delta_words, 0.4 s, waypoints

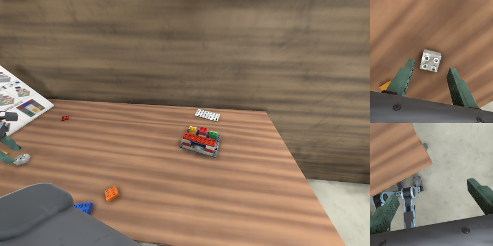R 405 257 -6, 1 100 0, 93 0 -36, 110. L -638 407 282, 1 100 0, 47 -1 -88, 53. Base. Head 21 42. Camera 458, 0 67 74, 100 0 0

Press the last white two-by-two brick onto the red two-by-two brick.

R right 0 L down 11 away 1 tipaway 0 close 9 B500500500
